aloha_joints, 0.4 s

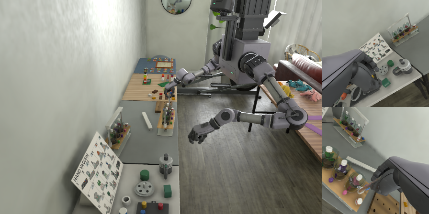R joints -34 49 122 14 -51 44, 353 -430 227, -1 0 -100, 99 -16 -1, 4, tips 15 38 124, 21 58 125, 5 57 125, -12 42 56, -28 40 51. L joints -31 59 134 25 -44 32, 399 350 323, 16 -5 -99, -95 25 -17, 23, tips 15 -28 124, 22 -66 125, 5 -66 125, -11 -40 66, -27 -38 60. Torso joints 688. Base. Camera 821 1359 1092, -19 -87 -46, -98 21 1
[-0.537, 1.033, 2.331, 0.435, -0.762, 0.560, 0.24, 0.015, -0.028, 0.124, 0.022, -0.066, 0.125, 0.005, -0.066, 0.125, -0.011, -0.040, 0.066, -0.027, -0.038, 0.060, -0.587, 0.848, 2.129, 0.252, -0.882, 0.772, 0.04, 0.015, 0.038, 0.124, 0.021, 0.058, 0.125, 0.005, 0.057, 0.125, -0.012, 0.042, 0.056, -0.028, 0.040, 0.051, 0.688, 0.000, 0.000, 0.000]

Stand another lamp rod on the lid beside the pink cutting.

[-0.536, 1.031, 2.332, 0.436, -0.763, 0.558, 0.25, 0.015, -0.028, 0.124, 0.022, -0.065, 0.125, 0.005, -0.066, 0.125, -0.011, -0.040, 0.066, -0.027, -0.038, 0.060, -0.580, 0.793, 2.101, 0.179, -0.851, 0.747, 0.00, 0.016, 0.048, 0.120, 0.021, 0.053, 0.123, 0.005, 0.052, 0.123, -0.012, 0.042, 0.056, -0.027, 0.039, 0.052, 0.688, 0.000, 0.000, 0.000]
